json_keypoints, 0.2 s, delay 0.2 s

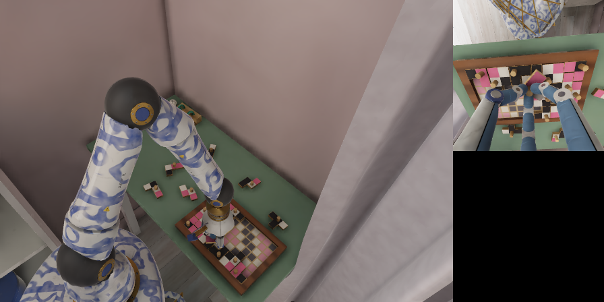R 218 -281 836, 1 0 -100, 99 10 1, 7, tips 0 -10 146, 11 6 146, -10 6 147. Base. Camera -230 -248 1784, 64 -7 -77, -7 -100 3
{"arm": {"points": [217.7, -281.5, 955.7, 205.0, -282.6, 835.6, 231.6, -279.8, 835.8], "thumb": [0.0, -10.0, 146.4], "index": [11.2, 6.1, 146.5], "middle": [-9.8, 5.8, 146.6]}, "base": [0.0, 0.0, 0.000]}

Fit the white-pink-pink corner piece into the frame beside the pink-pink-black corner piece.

{"arm": {"points": [155.8, -361.7, 955.4, 148.6, -368.2, 835.4, 163.8, -355.3, 835.5], "thumb": [0.0, -1.8, 142.9], "index": [0.0, 0.5, 140.5], "middle": [0.5, 0.1, 140.7]}, "base": [0.1, 0.0, 0.000]}
